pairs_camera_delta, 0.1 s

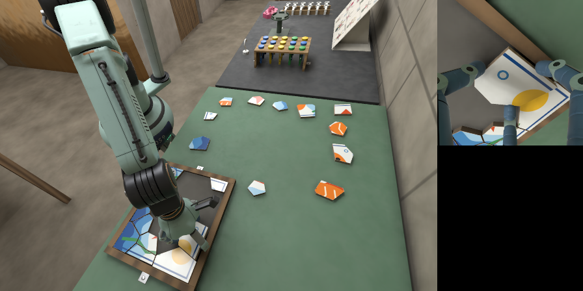R -72 237 551, 19 67 72, -22 74 -63, 72, tips 0 -43 146, 37 22 147, -40 23 146. Base. Camera 596, -14 -64 -76

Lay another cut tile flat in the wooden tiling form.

position x=+1 y=+3 z=+5 grip=-15 thumb thumb_x=+0 thumb_y=+5 thumb_z=-1 index index_x=-9 index_y=-4 index_z=-1 middle middle_x=+10 middle_y=-4 middle_z=-1 | base forward=+0 left=+0 turn_left=+0.0
